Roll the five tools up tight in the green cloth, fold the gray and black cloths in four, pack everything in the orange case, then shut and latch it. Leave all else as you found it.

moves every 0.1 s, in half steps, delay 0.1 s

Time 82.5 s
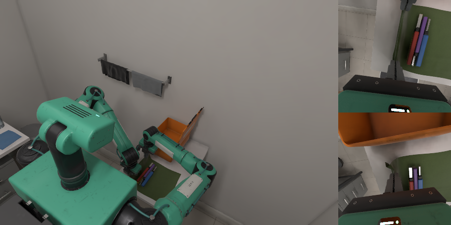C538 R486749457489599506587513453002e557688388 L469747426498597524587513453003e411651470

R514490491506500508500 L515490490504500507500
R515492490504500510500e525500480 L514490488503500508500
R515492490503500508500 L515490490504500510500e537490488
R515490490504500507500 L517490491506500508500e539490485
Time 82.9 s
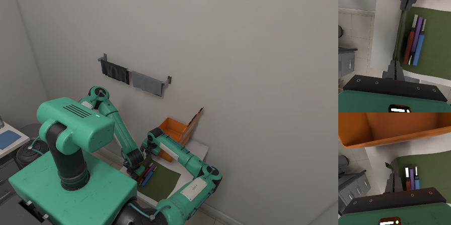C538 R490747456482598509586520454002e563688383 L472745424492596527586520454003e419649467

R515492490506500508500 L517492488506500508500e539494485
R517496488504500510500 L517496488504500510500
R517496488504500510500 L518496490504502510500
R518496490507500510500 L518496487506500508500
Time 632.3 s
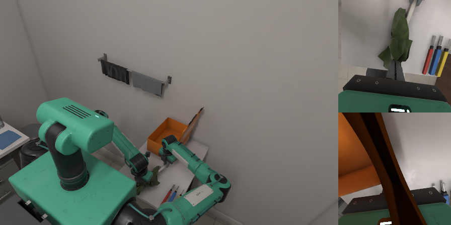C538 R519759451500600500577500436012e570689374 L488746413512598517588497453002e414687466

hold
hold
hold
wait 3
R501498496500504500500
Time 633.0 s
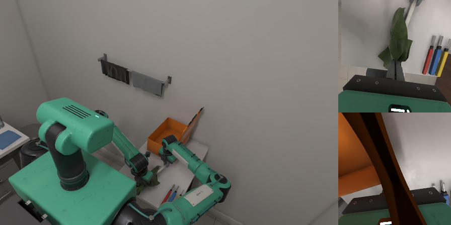C538 R519759451500600500577500436012e570689374 L488746413512598517588497453002e414687466

R504498493500506500500
R507498490499508501500
R507498490499508501500
R505498491500508500500
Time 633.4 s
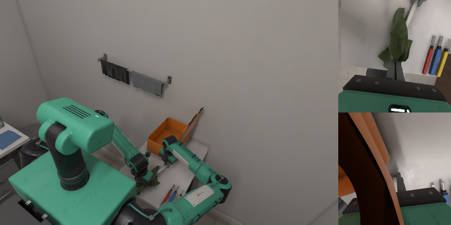C538 R520759450500600500574500433012e571690373 L488746413512598517588497453002e414687466

R505498491500508500500
R507498490500508500500
R507498490500508500500
R507498490500508500500
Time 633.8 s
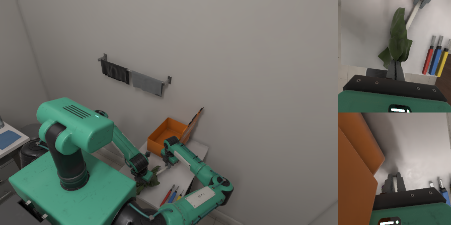C538 R522759448500600500570500429012e572690371 L488746413512598517588497453002e414687466

R507498490500508500500
R505500491500508500500
R505500491500508500500
R507498490500508500500
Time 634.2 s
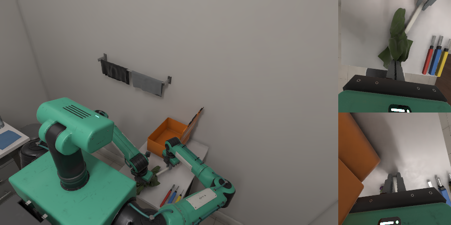C538 R524759446500600500565500424012e574690369 L488746413512598517588497453002e414687466

R507498490500508500500e506492497
R508498491500508500500e506494497
R507496493500508500500
R505498491500508500500
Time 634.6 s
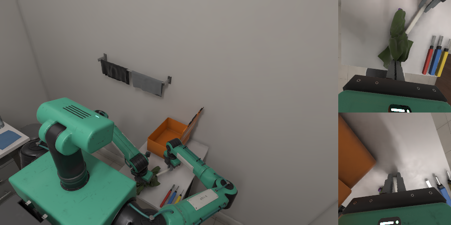C538 R526759445500600500560500420012e575689367 L488746413512598517588497453002e414687466

R507498490500508500500
R507498490500508500500
R507498490500508500500
R507498490500508500500
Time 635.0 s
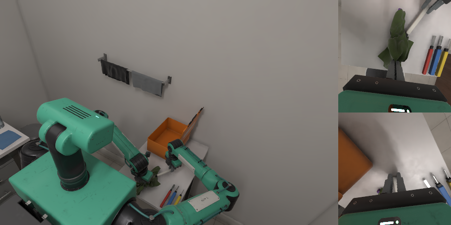C538 R528759443500600500555500417012e577690365 L488746413512598517588497453002e414687466

R505498491500508500500
R505498491500508500500
R507498490500506500500
R508498491500506500500
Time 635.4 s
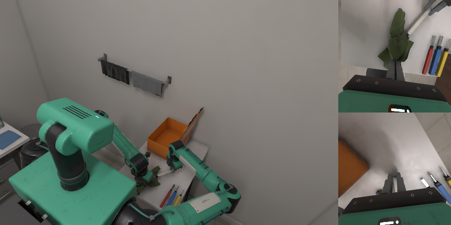C538 R529759441500600500550500413012e578690363 L488746413512598517588497453002e414687466

R507498493500506500500
R505498491500506500500
R505498491500506500500
R508496491500506500500
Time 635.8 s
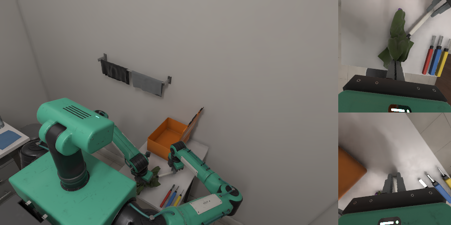C538 R531759439500600500546500411012e579690361 L488746413512598517588497453002e414687466

R508496491500506500500
R507498493500506500500
R507498493500506500500
R505498491500506500500
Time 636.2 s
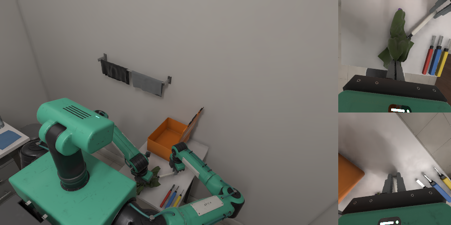C538 R533759438499600500542500409012e580690359 L488746413512598517588497453002e414687466

R507498490500506500500
R508498491499506499500
R507498493499506499500
R505498491500506500500
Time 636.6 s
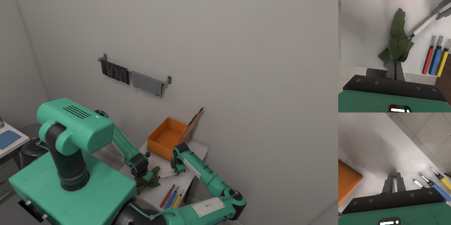C538 R535759436500600499538500407012e581690357 L488746413512598517588497453002e414687466

R505496491500506500500
R508496491500504500500
R508498491500504500500
R505500491500506500500
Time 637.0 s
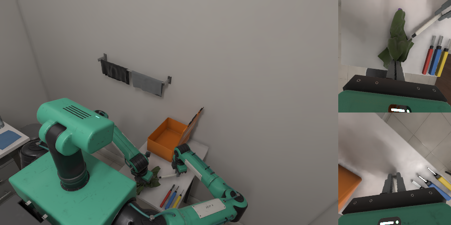C538 R537759435500600499534499406012e582690355 L488746413512598517588497453002e414687466

R505498491500506500500
R507498493501506499500
R507498493501506499500
R507498490500506500500
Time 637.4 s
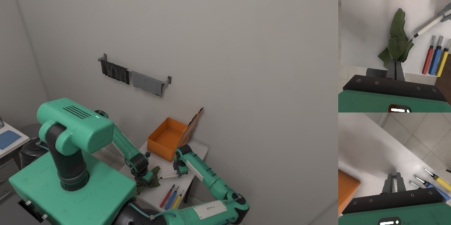C538 R539759433500600500529500404012e583690353 L488746413512598517588497453002e414687466

R507496490500506500500
R507496493500506500500
R507498493500506500500
R507498493e504492496
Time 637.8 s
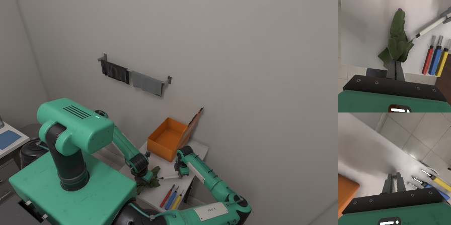C538 R541759431500600500525500403012e585690351 L488746413512598517588497453002e414687466

R508496494
R508494494
R508496491
R507496493
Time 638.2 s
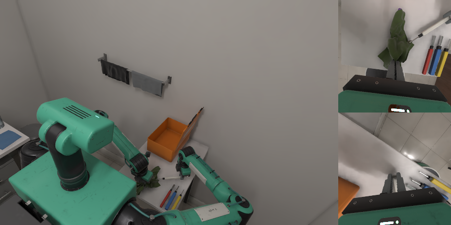C538 R543759430500600500523500403012e586689349 L488746413512598517588497453002e414687466

R507496493
R508496494
R508498494
R508498494
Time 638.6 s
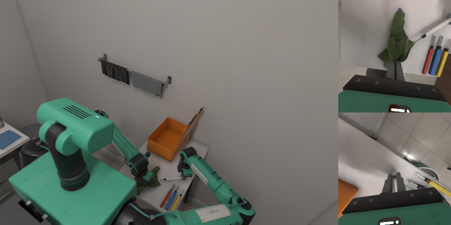C538 R545758429500600500523500403012e587688347 L488746413512598517588497453002e414687466

R507496493
R507494493
R508496494
R508496494
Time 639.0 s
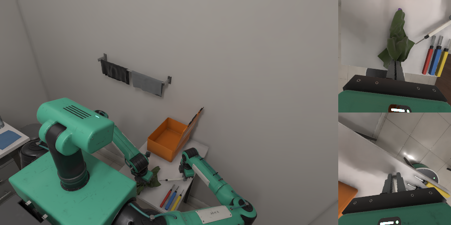C538 R547758427500600500524500403012e587688345 L488746413512598517588497453002e414687466

R508496494
R508496494
R507496493
R507496493
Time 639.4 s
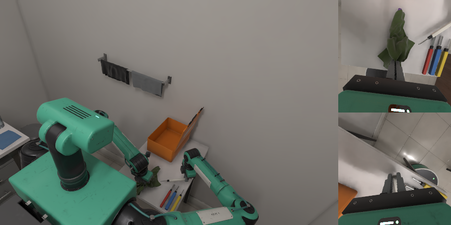C538 R550757426500600500523500403012e588687343 L488746413512598517588497453002e414687466

R507496496
hold
hold
R499498501
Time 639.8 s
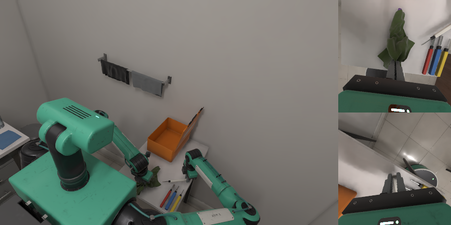C538 R551757425500600500524500403012e589687342 L488746413512598517588497453002e414687466

R507498515501498499500
R516498532503494497500
R519500543506492497500
R519500543506492497500
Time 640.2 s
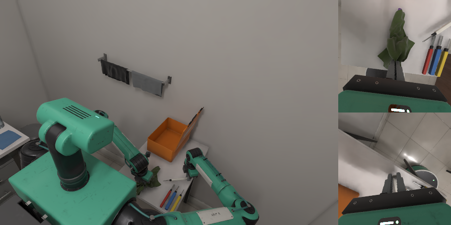C538 R553757429501600501526500403012e588687344 L488746413512598517588497453002e414687466

R519498541506492497500e491492530
R519498541506494497500e489494531
R521498542504494496500
R521500539503492497500
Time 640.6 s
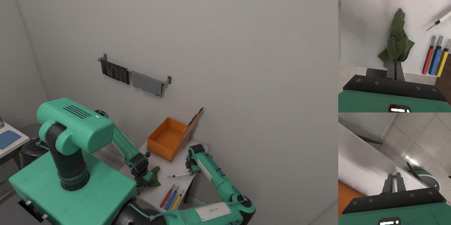C538 R558758439502600504531503405012e586686350 L488746413512598517588497453002e414687466

R515500531504484496500
R509502520506476494500
R507502515506474494500
R507502515506474494500
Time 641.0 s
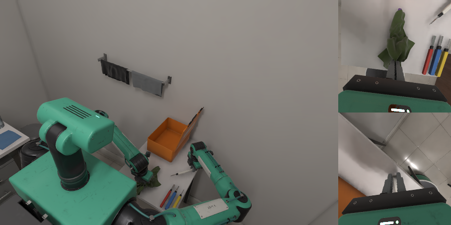C538 R562759446505600507542505410012e584686354 L488746413512598517588497453002e414687466

R509502517504474493500
R509504517504472493500
R507504515504472493500
R506502514506474494500
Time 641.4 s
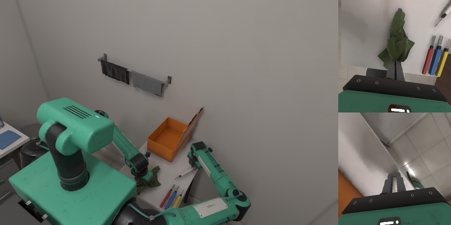C538 R564760450507599512560505421012e584686355 L488746413512598517588497453002e414687466

R503500508506478494500
R500502503503480494500e500494503
R499502501501480493500
R500500500503480491500
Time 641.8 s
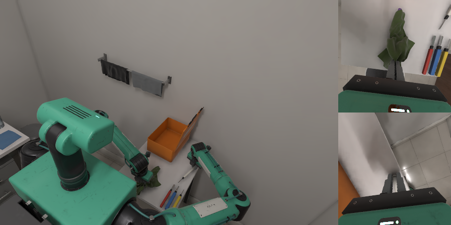C538 R566761452509598516574505433012e584686355 L488746413512598517588497453002e414687466

R500502500504480493500
R500502500503480494500
R500504500501480493500
R500502500501480493500
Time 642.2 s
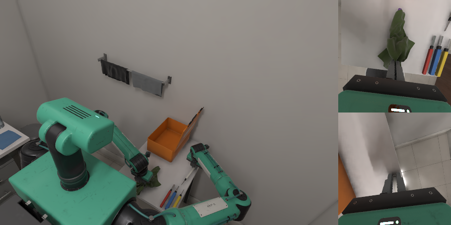C538 R566761452510598519583502445012e584685355 L488746413512598517588497453002e414687466

R500500500501488496500
hold
hold
R499500499503498500510
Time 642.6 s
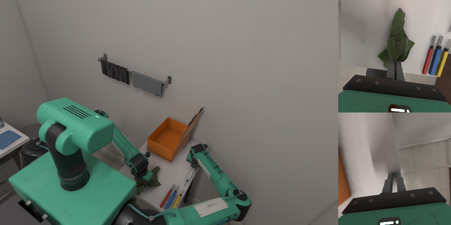C538 R566762453511597521588500453012e584685354 L488746413512598517588497453002e414687466

R497498497503498500508
R494484492
R490470485501500499500
R488464480
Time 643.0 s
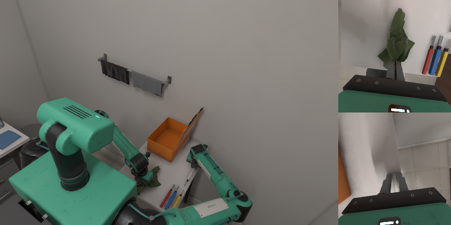C538 R566761452511597522588500453020e585685353 L488746413512598517588497453002e414687466

R484466479
R470476471496500502500e507486493
R452484460493500504500e504490496
R445486456492500503500
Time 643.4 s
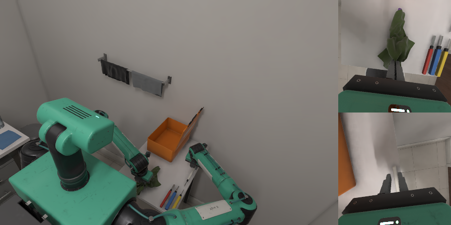C538 R562755447511597521588500453020e587682350 L488746413512598517588497453002e414687466

R444488455492500503500
R444488455492500506500
R443490462492500506500
R435494490493502504500
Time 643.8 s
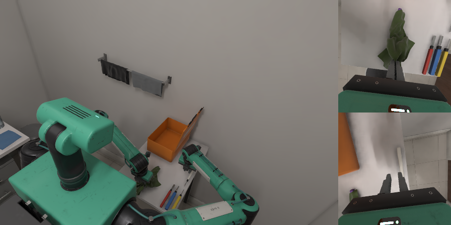C538 R550752437508598516588500453020e588681348 L488746413512598517588497453002e414687466

R425496520494504503500e472506561
R423498534494504503500e465504572
R423498537494504503500
R423496534494504503500
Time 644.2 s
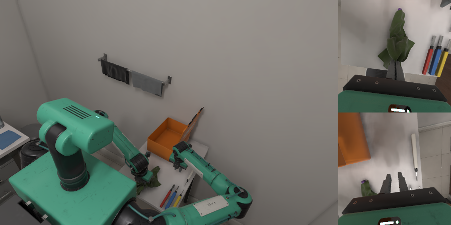C538 R535751439505599511587500451020e583683358 L488746413512598517588497453002e414687466

R426498531494504503500
R440504528497504503500
R455510524497502503500
R464514523497502503500
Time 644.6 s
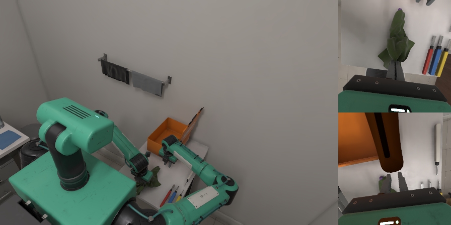C538 R520752447504600507586500449020e574685370 L488746413512598517588497453002e414687466

R464514523e468504536
R462512522499502501500e467506535
R467510521
R479506513
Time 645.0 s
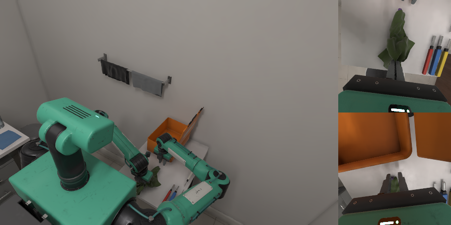C538 R512755452502600504585501447020e568687378 L488746413512598517588497453002e414687466

R492500503500500500500
hold
R500498497
hold
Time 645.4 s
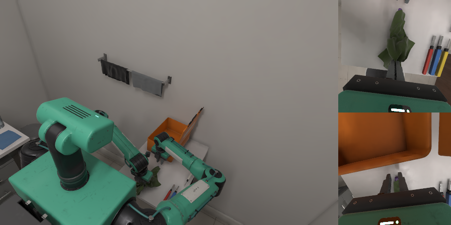C538 R509756454502600504585500447020e565688380 L488746413512598517588497453002e414687466

hold
R500506497499500501500
R500516497497500500500
R500518497497500500500
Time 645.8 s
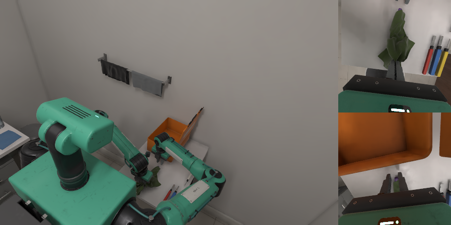C538 R509757454501600503585501447020e565689380 L488746413512598517588497453002e414687466

R500518497496500502497
R501518496496500502497
R500516494
R498508493499500501500
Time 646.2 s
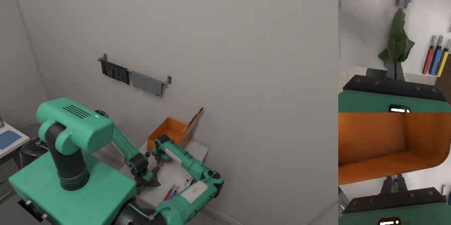C538 R509762453501600500585500447017e564691380 L488746413512598517588497453002e414687466

R496500490
R491498489
R490498487
R493498487
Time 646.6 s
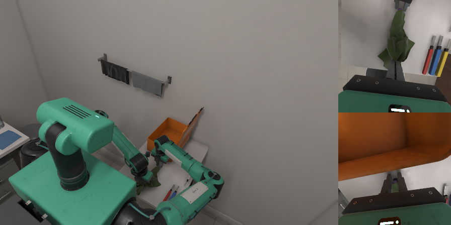C538 R508763451500600500585500447017e564692379 L488746413512598517588497453002e414687466

R493500487
R493500487
R493498487
R493498487
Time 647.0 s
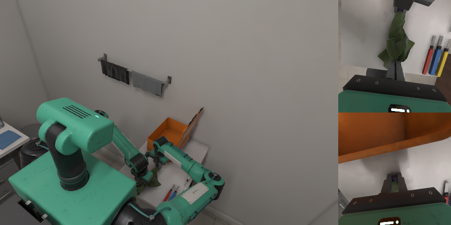C538 R507763449500600500585500447017e565693378 L488746413512598517588497453002e414687466

R494498489
R496498493
hold
hold
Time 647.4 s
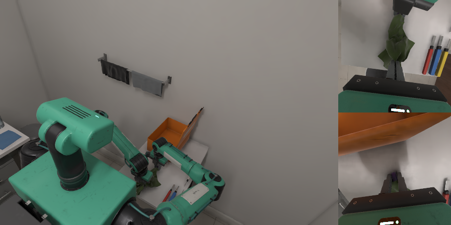C538 R506763447500600500585500447017e565693378 L488746413512598517588497453002e414687466

hold
R499498499500500500493
hold
R499498499500500500495
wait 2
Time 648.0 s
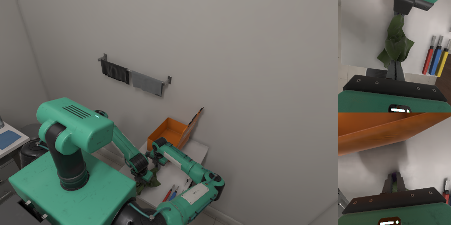C538 R506763447500600500585500447012e565693378 L488746413512598517588497453002e414687466

hold
R500498500
R504498504
R506496508
R506496508e499494504
R506496508e499492504
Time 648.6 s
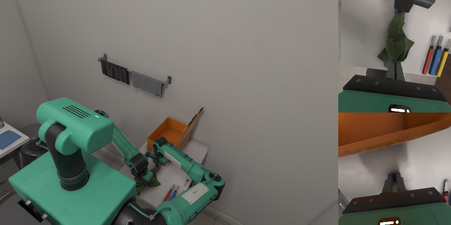C538 R507763448500600499585500447012e565693378 L488746413512598517588497453002e414687466

R504498507501500499500
R504498507
R506498508
R506496508
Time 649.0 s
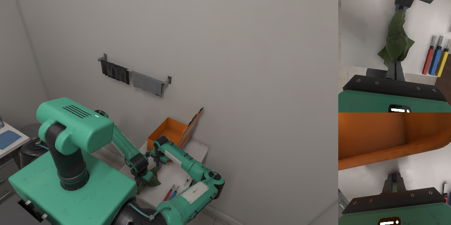C538 R508762450500600500585500447012e565692379 L488746413512598517588497453002e414687466

R506496508
R506498508
R506498508
R507498510503500500500
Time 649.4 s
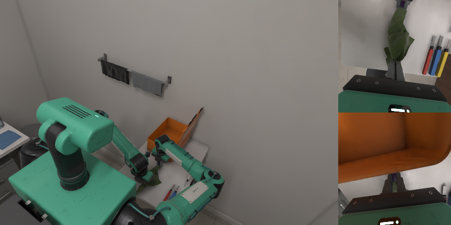C538 R509762452500600499585500447012e564691379 L488746413513598518588497453002e414687466

R507498510
R510498504501504499500 L498498496499500501500
R508498497501506499500
R511498494501506499500
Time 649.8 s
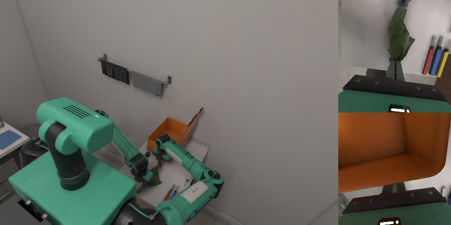C538 R511762454500600500584500446012e564691380 L488746413512598517588497453002e414687466

R511498494501506499500
R510500496503506500500
R510500496503506500500
R511498494501506499500
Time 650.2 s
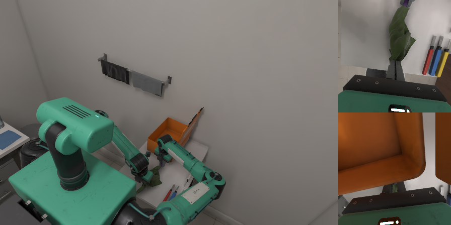C538 R513762453500600500582500443012e566691378 L488746413512598517588497453002e414687466

R513498495
R513500495501504499500
R511500494501506499500
R511500494501506499500
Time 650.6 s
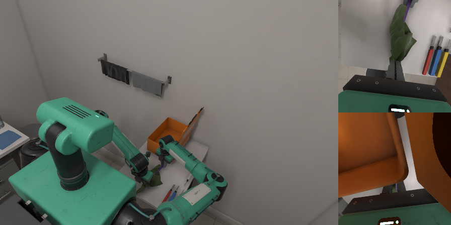C538 R515762452500600500580500440012e567691376 L489746413512598517588497453002e414687466

R513498495501506499500
R513498495501506499500
R513500495501506499500
R499498499500500500500 L499498499500500500500
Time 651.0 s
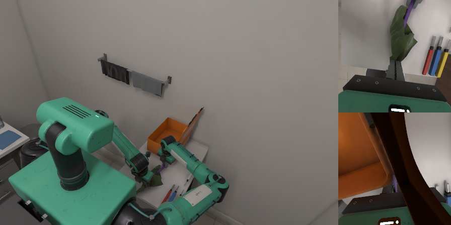C538 R518761451500600500577500436012e569691375 L489746413512598518588497453002e414687466

R494498503501498499500
hold
R500500500
hold
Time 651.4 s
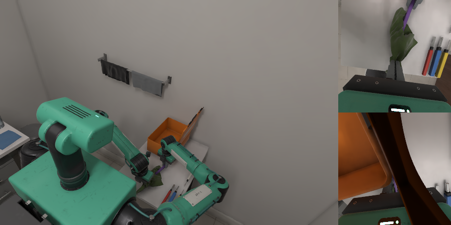C538 R518761451500600499577500436012e568691375 L489746413513598518588497453002e414687466

hold
hold
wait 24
L496500496
R500500500503500500500 L494504494
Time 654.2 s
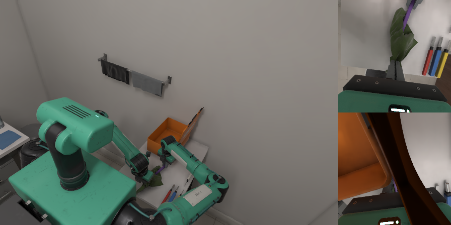C538 R518762451500600499577500436012e568691375 L489746413513598518588497453002e414687466

L493506493
L491506492
L491506492
L491508492
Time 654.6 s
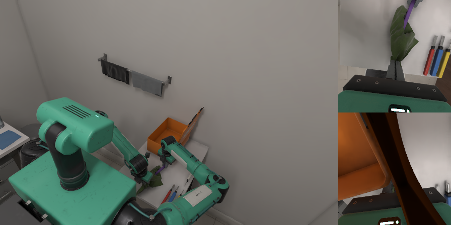C538 R518762451499600500577501436012e568692375 L488748413513598518588497453002e414688466

L490508490
L490506490
L490506490
L490508490
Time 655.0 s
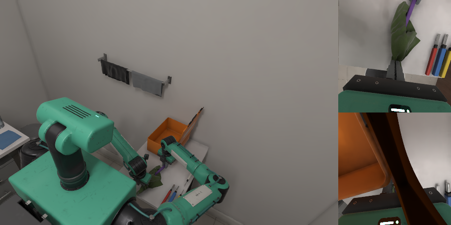C538 R517762451499600500577501436012e568692375 L487750412513597518588497453002e413689465

L490508490
L488506489
L490506487
L490508487
